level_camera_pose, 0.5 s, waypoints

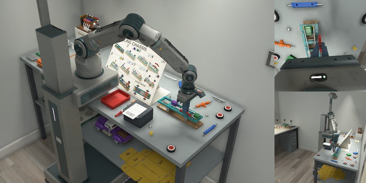R 251 1045 1341, 0 100 0, -67 0 -74, 9. Base. Camera 1134, 0 57 82, 100 0 0
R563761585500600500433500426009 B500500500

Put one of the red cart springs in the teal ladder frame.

R567763585500600500431500428006
